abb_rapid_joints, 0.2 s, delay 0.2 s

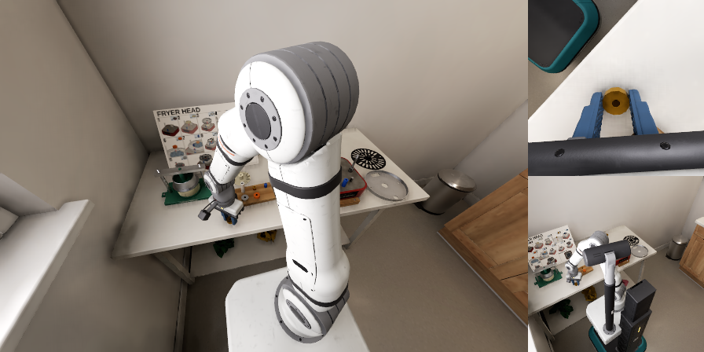R joints -29 12 135 0 33 -109, 369 171 15, -1 0 -100, 67 74 0, 29. Torso joints 395. Base. Head -14 46. Camera 2 131 608, 68 -17 -72, -24 -97 0
MoveAbsJ [-28.9,12.2,134.9,0.3,33.1,-109.5], vmax, fine, tool0;
g_MoveTo 28.6;
Set_torso [395.1];
Set_base [0.0,0.0,0.0];
Set_head [-13.9,45.9];

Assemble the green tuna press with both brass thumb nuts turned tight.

MoveAbsJ [-29.0,9.9,133.7,0.3,36.7,-111.3], vmax, fine, tool0;
g_MoveTo 18.3;
Set_base [-0.1,0.0,0.0];
